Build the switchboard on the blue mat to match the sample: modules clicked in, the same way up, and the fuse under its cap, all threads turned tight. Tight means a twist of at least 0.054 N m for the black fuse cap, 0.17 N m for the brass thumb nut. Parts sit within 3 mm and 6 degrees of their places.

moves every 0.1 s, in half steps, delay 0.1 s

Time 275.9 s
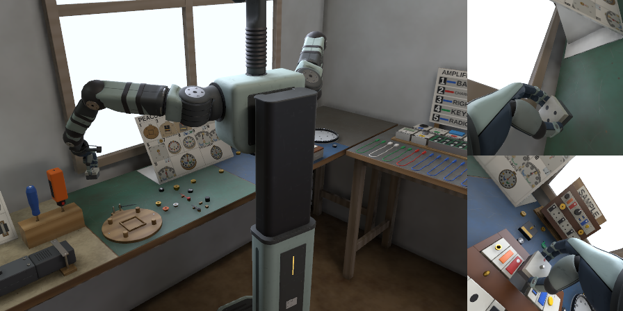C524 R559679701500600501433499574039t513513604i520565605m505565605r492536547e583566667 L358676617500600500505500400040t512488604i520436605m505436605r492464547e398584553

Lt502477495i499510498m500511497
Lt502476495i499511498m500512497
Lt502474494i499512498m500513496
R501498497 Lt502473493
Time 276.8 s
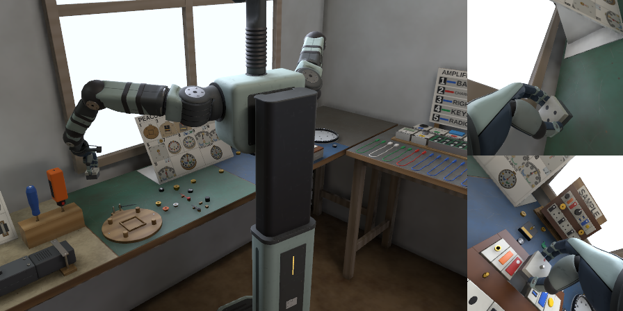C524 R558680701500600501433499574039t513513604i520565605m505565605r492536547e582566667 L358676617500600500505500400039t513488604i520436605m505436605r492464547e398584553

R503500498 Lt501480496m500510497
R509502496 Lt501481497i499509499
R514504495
R515506494 Lt502480496
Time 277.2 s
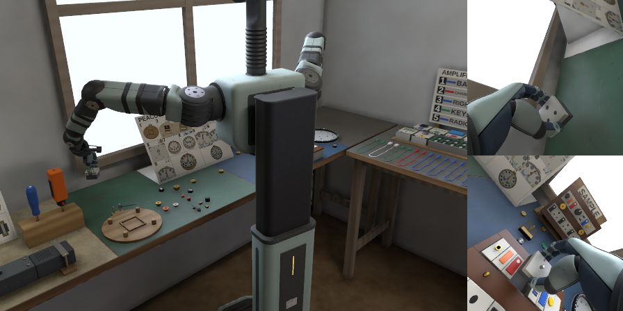C524 R559680700500600501433499574039t513513604i520565605m505565605r492536547e583567667 L358676617500600500505500400040t513488604i521436605m506436605r492464547e398584553

R512508496 Lt502479496
R508512497
R502516499 Lt502476495i499511498m499511497
R502518499502500499500 Lm499512497
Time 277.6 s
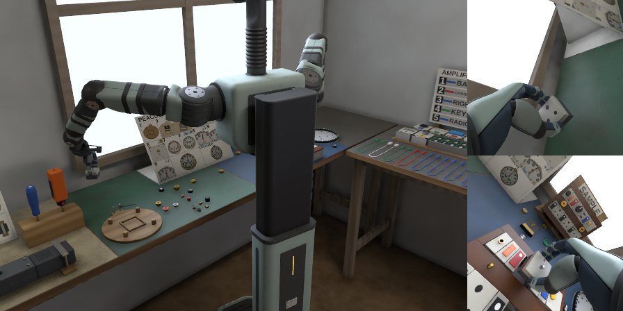C524 R561682700500600501433499574039t513513604i520565605m505565605r492536547e584569667 L358676617500600500505500400040t513488604i521436605m506436605r492464547e398584553

R502516499
hold
hold
hold
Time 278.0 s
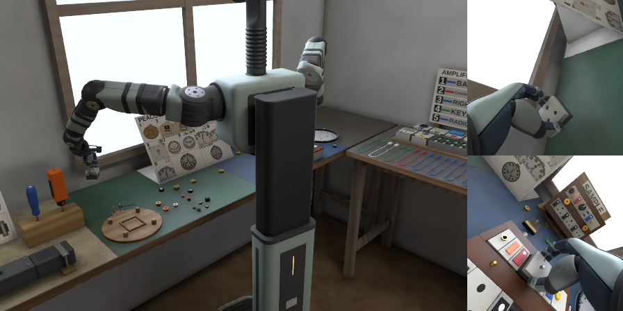C524 R561685700500600501433499574039t513513604i520565605m505565605r492536547e584571668 L358676617500600500505500400039t513488604i520436605m505436605r492464547e398584553

R501502497
R501506497
R501506497500498500500
R502506499
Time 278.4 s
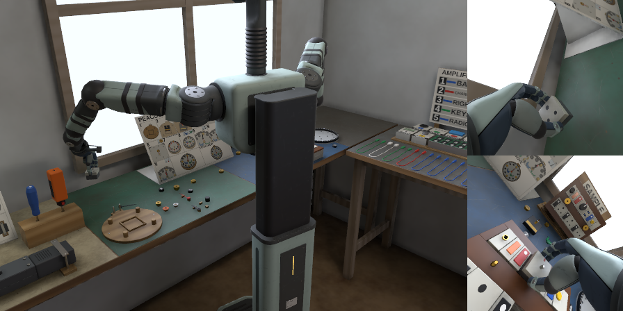C524 R561686700500600501433499574039t513513604i520565605m505565605r492536547e584572668 L358676617500600500505500400039t513488604i521436605m505436605r492464547e398584553

hold
hold
R501498497
hold
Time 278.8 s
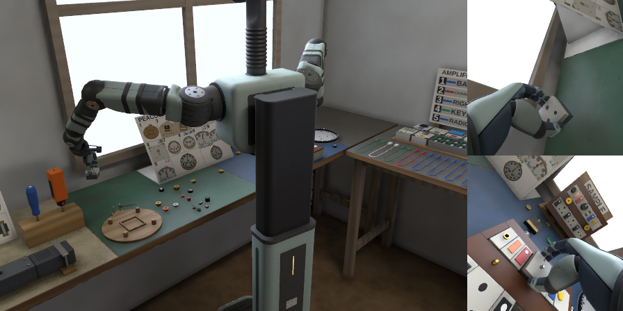C524 R561687700500600501432500574039t513513604i520565605m505565605r492536547e584573669 L358676617500600500505500400039t513488604i521436605m505436605r492464547e398584553

R502500499
R502504499
R501510497
R501512497 Lt501477495m500511497
R502512499t502518497i500491499m500491498
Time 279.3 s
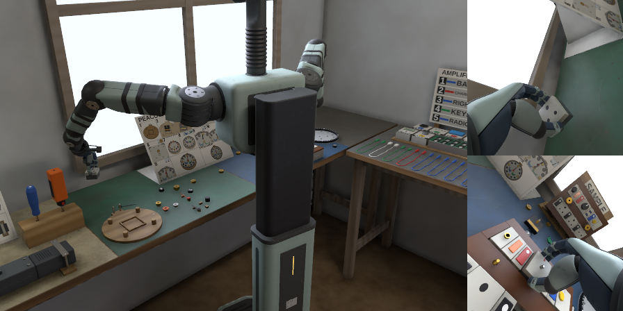C524 R561688700500600501432499574039t512513604i520565605m505565605r492536547e584574669 L358676617500600500505500400039t513488604i521436605m505436605r492464547e398584553

R503510498t501506500i500497500m500497500
Rt501500500i500501500m500501500
Rt500499500
R503504498i500501500m500501500
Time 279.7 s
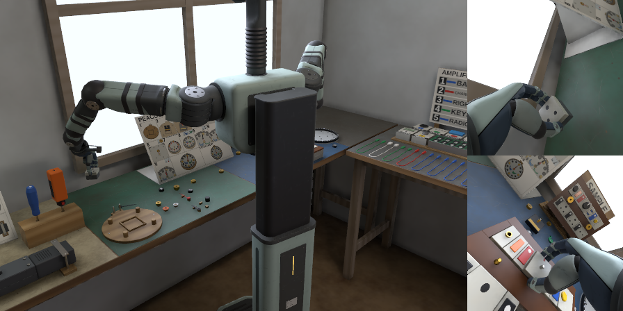C524 R561689700500600501432499574043t513511604i520566605m505567605r492536547e584575669 L358676617500600500505500400039t513488604i521436605m505436605r492464547e398584553

Rt500499500i500501500m500501500
Rt500497500i500503500m500503500
Rt500495500i500505500m500505500r500499502
Rt500495500i500503500m500503500r500498505
Rr500498506
Rr500499505
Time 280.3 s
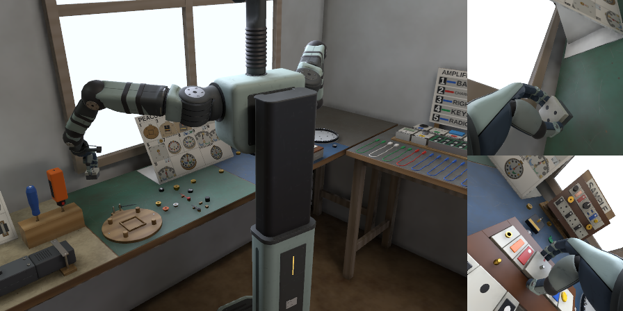C524 R561689700500600501432499574049t513509604i520570605m505571605r492534550e584575669 L358676617500600500505500400039t513488604i521436605m505436605r492464547e398584553

R504496495r500500504
R504488495
R502482499t500499500
R502480499t500501500
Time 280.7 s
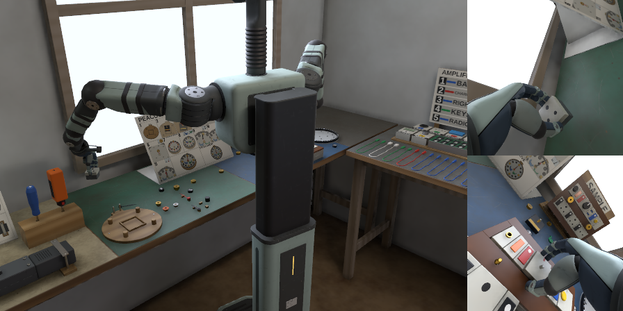C524 R561688700501600501432499574052t513506604i520570605m505571605r492534555e584573669 L358676617500600500505500400039t513488604i521436605m505436605r492464547e398584553

Rt500502500
hold
hold
R502498499500502500500t500504500i500497500m500496500
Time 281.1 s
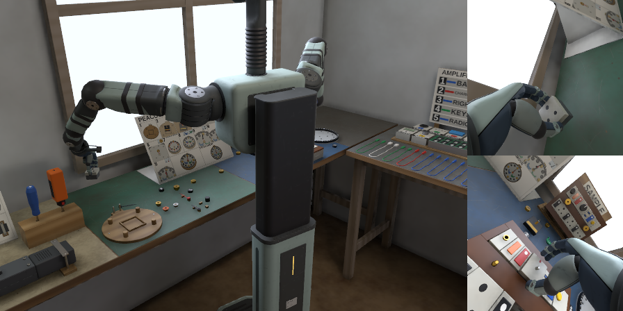C524 R561686700500600501432500574050t513507604i520570605m505571605r492534555e584572668 L358676617500600500505500400039t513488604i521436605m505436605r492464547e398584553

Rt500507500i500493500m500493500
Rt500510500i500490500m500490500
Rt500510500m500495500
Rt500504500i500495500m500495500
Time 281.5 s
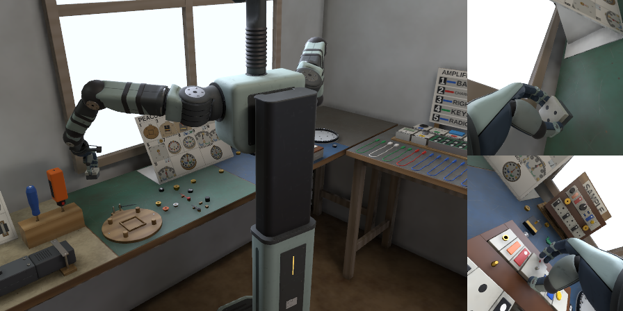C524 R561686700501600501433500574032t513517604i520561605m505562605r492534555e584572668 L358676617500600500505500400039t513488604i521436605m505436605r492464547e398584553

R502500499t500503500i500496500m500496500
Ri500498500m500498500
Rt501513497i499493498m500494498r500500499
Rt500501500i500499500m500499500r500500501
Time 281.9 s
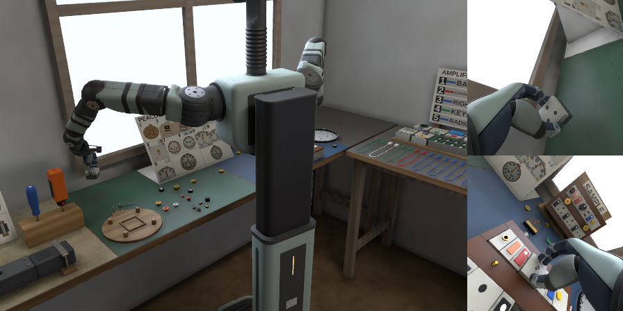C524 R561686700501600501433500574023t513522604i520557605m505558605r492534555e584572668 L358676617500600500505500400039t513488604i521436605m505436605r492464547e398584553

Rt500505499i500497499m500496499r499500500
R502502499t499496501i500503501m500502501r500500501
R502506499
R502512499
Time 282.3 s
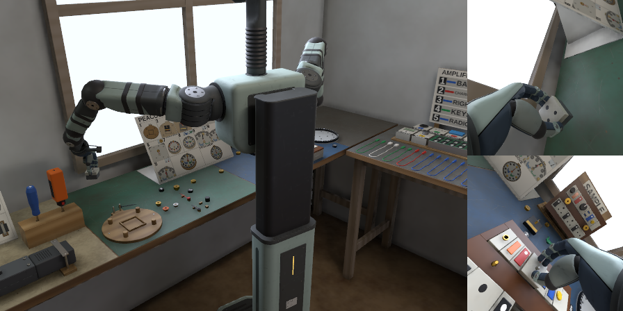C524 R561686700501600501433500574021t513523604i520557605m505557605r492534556e584572668 L358676617500600500505500400039t513488604i521436605m505436605r492464547e398584553

R502520499t500498501
R503522498t500498501i501501500
R503524498t500498501
R503522498i501502501m500502501
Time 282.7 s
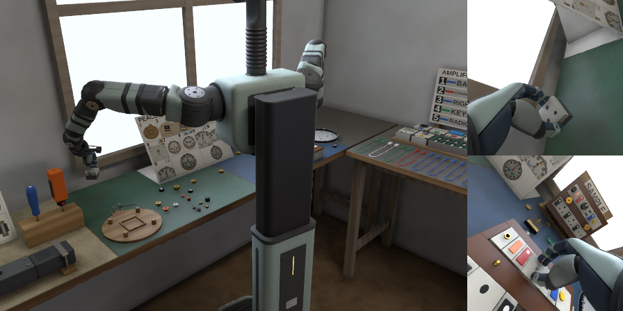C524 R561688700500600502433499574022t512522604i520556605m505557605r492534556e584575669 L358676616500600500505500400039t513488604i521436605m505436605r492464547e398584553

Ri501502500
Ri500503500
hold
Rt502497501m501501500
